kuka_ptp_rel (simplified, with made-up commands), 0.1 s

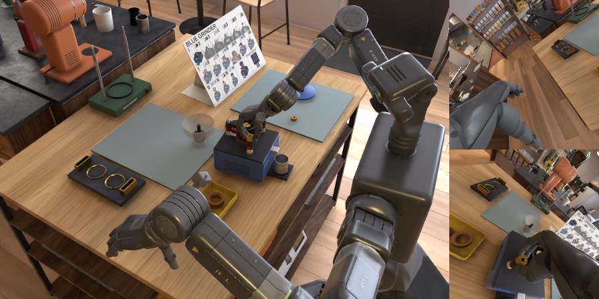R joints 129 38 -127 123 68 -65 99, 453 -152 191, 0 1 -100, 99 -16 -1, 16, tips 14 32 124, 23 62 125, 7 65 125, -10 43 56, -22 42 51. L joints 11 109 19 94 106 -78 9, 397 487 409, 0 0 -100, -100 0 0, 96, tips 15 12 123, 21 -106 124, 4 -106 125, -13 -107 122, -28 -104 102. Torso joints 296. Base. Camera 27 858 1142, 34 -65 -68, -90 -44 -2

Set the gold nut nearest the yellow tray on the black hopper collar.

R: PTP_REL {A1 -0.93, A2 -3.58, A3 0.89, A4 -3.05, A5 4.68, A6 -5.79, A7 9.11}
R: GRIP(1.1)
L: PTP_REL {A1 -0.04, A2 0.09, A3 0.04, A4 0.03, A5 0.05, A6 0.01, A7 0.06}
